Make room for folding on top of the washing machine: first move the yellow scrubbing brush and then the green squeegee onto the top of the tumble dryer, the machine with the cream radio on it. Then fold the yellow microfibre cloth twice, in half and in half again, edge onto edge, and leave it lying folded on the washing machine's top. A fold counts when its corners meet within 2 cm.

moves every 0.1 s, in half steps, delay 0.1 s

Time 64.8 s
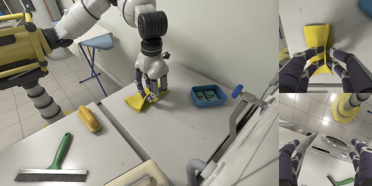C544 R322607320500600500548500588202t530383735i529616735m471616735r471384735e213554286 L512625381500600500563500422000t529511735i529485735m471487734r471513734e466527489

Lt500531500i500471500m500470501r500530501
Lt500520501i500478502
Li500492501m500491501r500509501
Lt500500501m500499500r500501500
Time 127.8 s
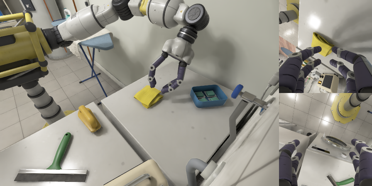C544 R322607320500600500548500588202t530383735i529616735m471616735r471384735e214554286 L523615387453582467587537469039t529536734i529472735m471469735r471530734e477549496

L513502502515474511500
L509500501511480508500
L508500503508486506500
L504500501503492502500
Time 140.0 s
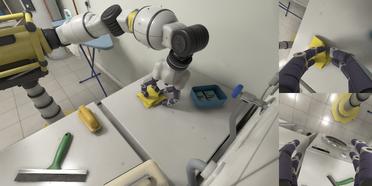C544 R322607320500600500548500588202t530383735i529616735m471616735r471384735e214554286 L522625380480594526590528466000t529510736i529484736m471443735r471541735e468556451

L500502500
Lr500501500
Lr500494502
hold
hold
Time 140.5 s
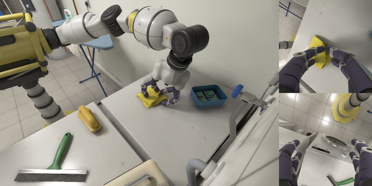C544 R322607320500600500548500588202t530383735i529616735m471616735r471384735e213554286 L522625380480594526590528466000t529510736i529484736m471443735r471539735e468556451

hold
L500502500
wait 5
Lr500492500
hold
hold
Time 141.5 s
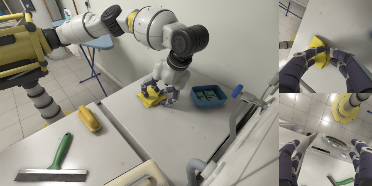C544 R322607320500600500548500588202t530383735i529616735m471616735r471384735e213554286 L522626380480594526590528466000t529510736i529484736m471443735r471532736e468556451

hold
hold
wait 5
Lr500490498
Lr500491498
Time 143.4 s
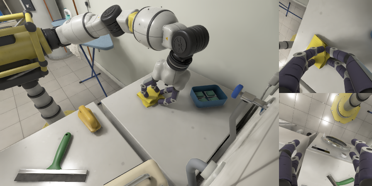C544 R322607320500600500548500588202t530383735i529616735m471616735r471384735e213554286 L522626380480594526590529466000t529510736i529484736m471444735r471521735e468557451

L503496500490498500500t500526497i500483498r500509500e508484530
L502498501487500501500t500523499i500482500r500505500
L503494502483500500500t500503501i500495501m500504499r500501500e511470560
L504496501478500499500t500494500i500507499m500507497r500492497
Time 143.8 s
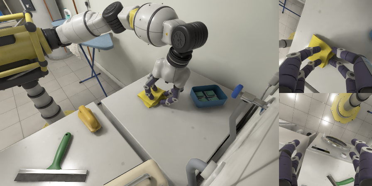C544 R322607320500600500548500588202t530383735i529616735m471616735r471384735e213554286 L523625379480596519590526465042t529535733i529468733m471471735r471529735e469554456

L506492502476500500500t500485497i500521495m500518493r500480493e519478576
L510492503474500501500t500480493i500530489m500527489r500470488
L513492502474500501500t500482494i500526490m500524490r500475490
L516492502473500500500t500491498i500512496m500511496r500489496
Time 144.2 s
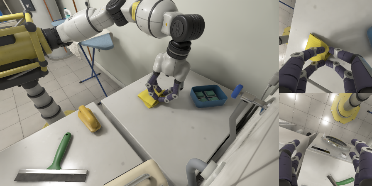C544 R322607320500600500548500588202t530383735i529616735m471616735r471384735e213554286 L524624379481598504590519461002t529517729i529490727m471489728r471509728e473549470

L519490501472502502500t500499501i500502501m500504500r500497500
L519488504473504503500t500501502i500498502m500500502r500500502
L516486505473506503500t500502502i500496503m500498503r500503503e513508561
L512484504473510503500t500502502i500495503m500496503r500503503e509502556
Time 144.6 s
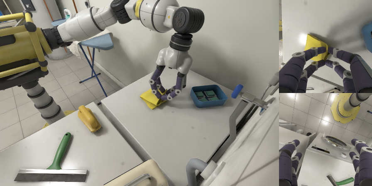C544 R322607320500600500548500588202t530383735i529616735m471616735r471384735e213554286 L528622379479597486589512455003t529518731i529490729m471488730r471511730e476550484

L507476507474514506500t500502502i500495503r500503502e509506546
L503474507476518510500t500502501i500496502m500497501r500503502e507512532
L500476510475522511500t500501501i500497502m500497501e506510522
L499476512476524512500r500502501e505510511
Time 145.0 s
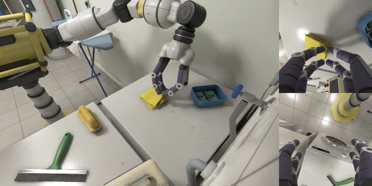C544 R322607320500600500548500588202t530383735i529616735m471616735r471384735e213554286 L529617379472591471582507443011t529520733i529484733m471484732r471514733e478552494

L499478512479526515500t500506501i500490502m500490502r500512502e501512488
L499484509481526516500t500507501i500489501m500489502r500513502e502512467
L498492506487524515500r500511501e499512450
L498494506491520513500e498512444
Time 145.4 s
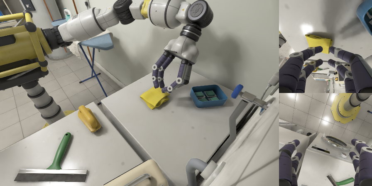C544 R322607320500600500548500588202t529383735i529616735m471616735r471384735e213554286 L528612381456582464568504427026t529526734i529475734m471475734r471525735e478554492

L497498500494512508500
hold
hold
hold
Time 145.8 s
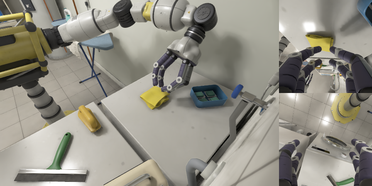C544 R322607320500600500548500588202t530383735i529616735m471616735r471384735e214554286 L527611382449578464562504422030t529528735i529472735m471473735r471528734e478556485

L511502505499500494500
L522506511494500488500
L529510511491500486500
L531518508489498487500
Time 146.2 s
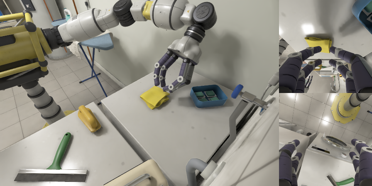C544 R322607320500600500548500588202t530383735i529616735m471616735r471384735e213554286 L531612383454580462562499422030t529528735i529472735m471473735r471528734e479555488

L530526507491498489500
L525528506492500487500
L518526503494498491500
L510526497
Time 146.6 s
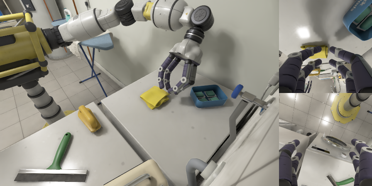C544 R322607320500600500548500588202t530383735i529616735m471616735r471384735e213554286 L537618384460581457561489422030t529528735i529472735m471473735r471528734e480557495

L505524494
L500516493500500500500e497496493
L497508493e497490490
L495504489e496492495
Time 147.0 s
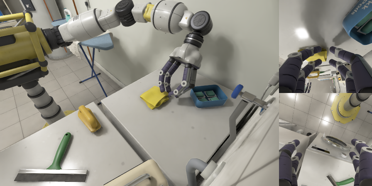C544 R322607320500600500548500588202t530383735i529616735m471616735r471384735e213554286 L537622382461581456562488422030t529528735i529472735m471473735r471528734e480558495

L495502489e498494496
L495500489
L495498489
L496500492
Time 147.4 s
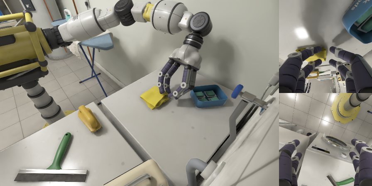C544 R322607320500600500548500588202t530383735i529616735m471616735r471384735e214554286 L536622380461581456562488422030t529528735i529472735m471473735r471528734e479556493

L496500492
L497500493
L498500496
hold
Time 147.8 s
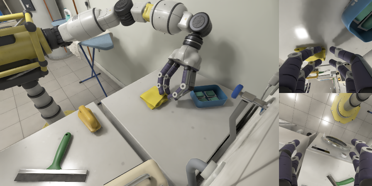C544 R322607320500600500548500588202t530383735i529616735m471616735r471384735e214554286 L536623378461581457562488422030t529528735i529472735m471473735r471528734e479556492

L500500500
hold
Lt500506500i500494500m500494500r500506500
L504498508t500507500i500493500m500493500r500507500
L507496515
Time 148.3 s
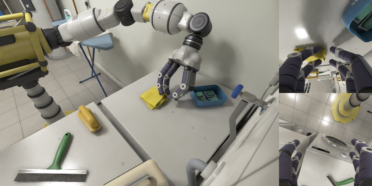C544 R322607320500600500548500588202t530383735i529616735m471616735r471384735e213554286 L536623378461581456562488422036t529531735i529470734m471470735r471530734e479556492

L505494521
L498496523
L492496521m500499500
L488496516
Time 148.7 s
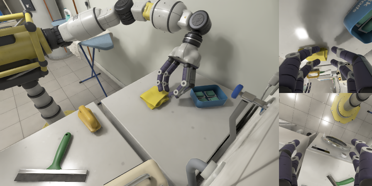C544 R322607320500600500548500588202t530383735i529616735m471616735r471384735e213554286 L536622383461581456562488422044t529535735i529465735m471466735r471534735e479556496

L489498509
L488500503
L491498496
L493498490
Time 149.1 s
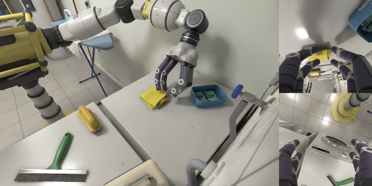C544 R322607320500600500548500588202t530383735i529616735m471616735r471384735e213554286 L534621385462581456562488423044t529535735i529465735m471465735r471534735e479555501

L494500488
L495502489
L495500489
L495500489
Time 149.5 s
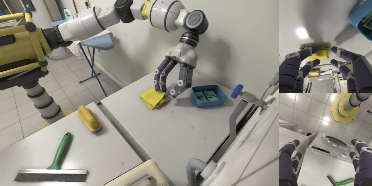C544 R322607320500600500548500588202t530383735i529616735m471616735r471384735e213554286 L532621382461581457562488422044t529535735i529465735m471465735r471534735e479554500

L496500492
L497500493
hold
hold
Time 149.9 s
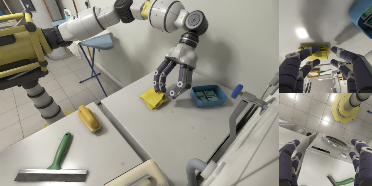C544 R322607320500600500548500588202t530383735i529616735m471616735r471384735e214554286 L532621381461581457562488422044t529535735i529465735m471465735r471534735e479554499

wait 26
L501498498
L502496494
L503496492
L505498494
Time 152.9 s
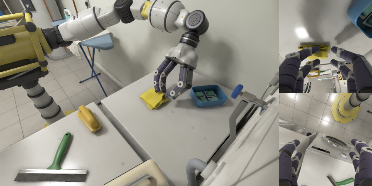C544 R322607320500600500548500588202t530383735i529616735m471616735r471384735e213554286 L532621380461581456562488422044t529535735i529465735m471465735r471534735e479554498

L507500497
L508500499
L510500500
L512500504
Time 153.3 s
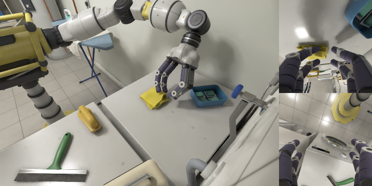C544 R322607320500600500548500588202t530383735i529616735m471616735r471384735e214554286 L534620379461581456562488422044t529535735i529465735m471465735r471534735e479554495

L514500508
L516498509
L515494513
L511490515
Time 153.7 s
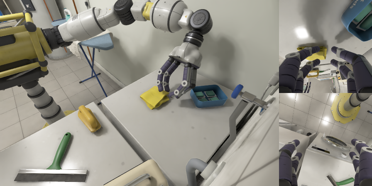C544 R322607320500600500548500588202t530383735i529616735m471616735r471384735e213554286 L537620381461581456562488422044t529535735i529465735m471465735r471534735e479555493

L507480517
L500472517
L491466516
L482464514
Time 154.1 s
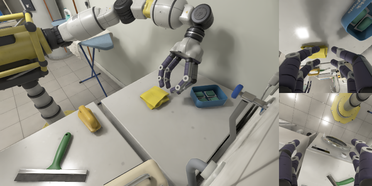C544 R322607320500600500548500588202t530383735i529616735m471616735r471384735e213554286 L538615385461581456562488423044t529535735i529465735m471465735r471534735e479554495

L480468510
L480476508
L488488503
hold
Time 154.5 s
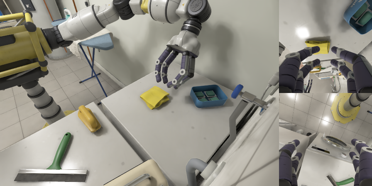C544 R322607320500600500548500588202t530383735i529616735m471616735r471384735e213554286 L533609387462581456562487423044t529535735i529465735m471465735r471534735e478550501

hold
hold
L498500499
L500500497500498500500t500503500i500498500m500497500r500503500
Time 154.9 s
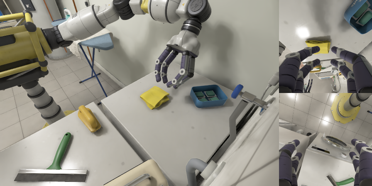C544 R322607320500600500548500588202t530383735i529616735m471616735r471384735e213554286 L533609387461581456562488422044t529535735i529465735m471465735r471534735e478550501

L501502496502494501500
L500502493504486501500i500498500m500498500e501498508
L499504487506480502500
L499504484508474503500
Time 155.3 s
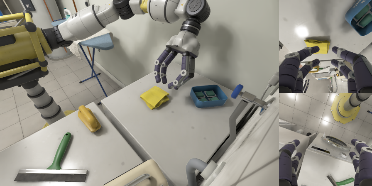C544 R322607320500600500548500588202t530383735i529616735m471616735r471384735e213554286 L533609385464582456568490427049t529537735i529463735m471463735r471537735e477549502

L497504480509468504500
L498504479510468503500
L498504479510468503500
L501506478510468503500
